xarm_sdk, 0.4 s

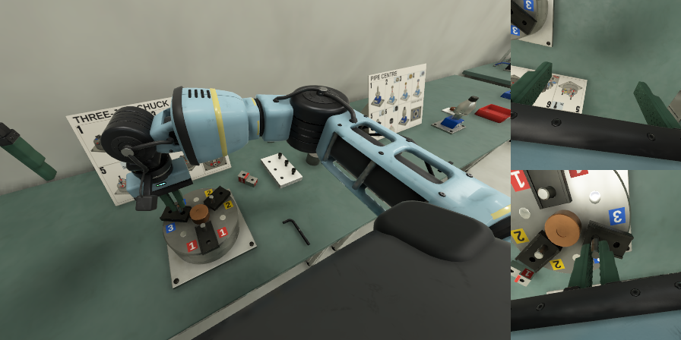R 487 39 140, 1 -1 -100, -3 100 -1, 10. L 514 252 303, -1 0 -100, 0 100 0, 110. Base. Head -26 46. Camera 188 -35 508, 63 -30 -72, -44 -90 0
right.set_servo_cartesian([486.8, 39.1, 140.4, -179.6, 0.6, -178.2])
right.set_gripper_position(80)
left.set_servo_cartesian([514.2, 252.2, 303.0, -180.0, -0.4, -180.0])
left.set_gripper_position(850)
base.move(0.0, 0.0, 0.0)
head.move(-25.9, 45.9)

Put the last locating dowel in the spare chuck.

right.set_servo_cartesian([486.6, 37.6, 133.2, -180.1, 0.6, -178.1])
right.set_gripper_position(3)
left.set_servo_cartesian([514.0, 252.3, 303.3, -179.9, -0.4, -180.0])
base.move(0.1, 0.1, 0.0)
head.move(-25.8, 45.8)
